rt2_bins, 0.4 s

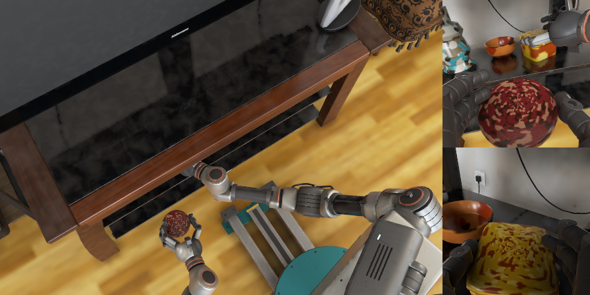R 810 32 378, 96 16 -24, 21 -96 20, 76, tips 0 -56 145, 23 38 146, 0 38 146, -23 51 146. L 588 193 383, 91 -32 -24, -37 -91 -20, 77, tips 0 56 144, 23 -39 146, 0 -39 146, -23 -51 146. Base. Camera 259 308 1891, 26 -26 -93, -71 -70 0

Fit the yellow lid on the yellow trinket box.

0 129 129 123 127 135 128 130 128 128 128 128 128 128 128 128 128 128 128 128 128 128 128 128 128 128 131 128 128 128 128 128 128 128 128 128 128 128 128 128 128 128
